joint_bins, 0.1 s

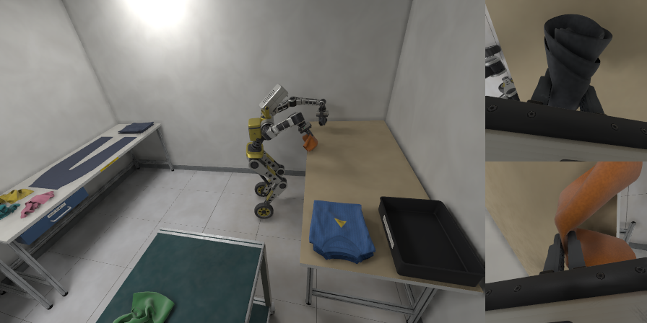R joints 126 25 -116 124 -104 75 22, 435 -94 931, 58 -13 -80, -78 17 -60, 8. L joints 105 22 -110 51 -71 85 89, 603 202 911, 5 -1 -100, 89 -46 5, 35. Torso joints 299. Base. Camera 34 -1970 1913, -11 84 -54, 99 5 -13

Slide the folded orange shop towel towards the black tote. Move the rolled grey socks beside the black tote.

128 128 128 128 128 128 128 13 128 128 128 128 128 128 128 81 128 128 128 128
